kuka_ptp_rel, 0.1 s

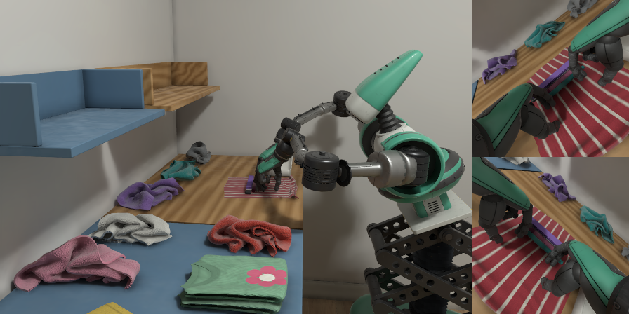R joints -24 122 50 120 91 -47 46, 560 -147 22, -12 13 -98, 95 30 -7, 30, tips 15 24 124, 24 69 125, 7 70 125, -10 41 66, -21 39 60. L joints 116 32 -85 113 65 -77 77, 552 -25 21, -10 -14 -99, -98 16 7, 31, tips 15 -24 125, 24 -69 126, 6 -70 126, -10 -40 66, -22 -39 59. Torso joints 57. Base. Camera 437 1544 511, 15 -96 -23, -99 -15 0

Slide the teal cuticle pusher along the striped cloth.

R: PTP_REL {A1 0.33, A2 -0.19, A3 0.07, A4 0.20, A5 0.22, A6 -0.30, A7 -0.07}
R: GRIP(29.8)
L: PTP_REL {A1 0.16, A2 0.00, A3 0.20, A4 0.17, A5 0.21, A6 -0.27, A7 0.08}
L: GRIP(30.6)
